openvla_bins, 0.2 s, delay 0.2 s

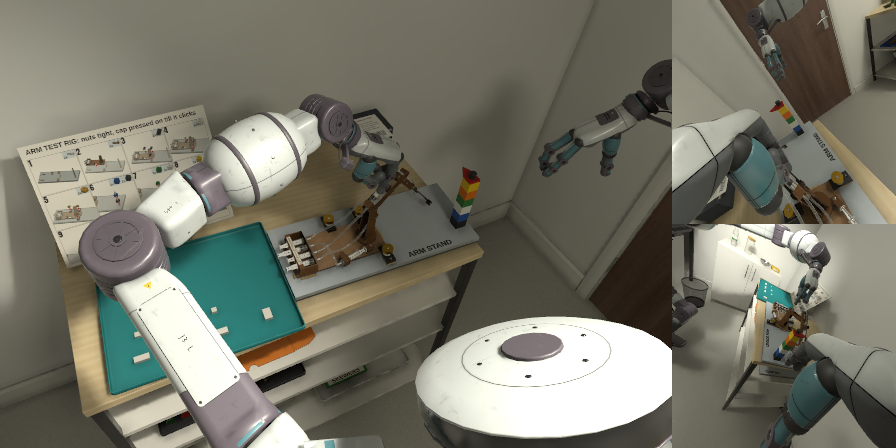R 575 -131 1209, -4 67 75, -100 -2 -4, 119, tips 21 -14 152, 30 130 154, 6 130 155. L 100 -86 1167, 3 64 77, -92 32 -23, 0, tips 30 -55 100, 26 -59 153, 9 -55 93. Base. Camera 1015, 4 -67 -75

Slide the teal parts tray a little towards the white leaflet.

128 128 128 128 128 128 255 128 128 128 128 128 128 128 128 128 91 139 125 129 127 126 0 128 128 128 128 128 128 128 128 128 128 128 128
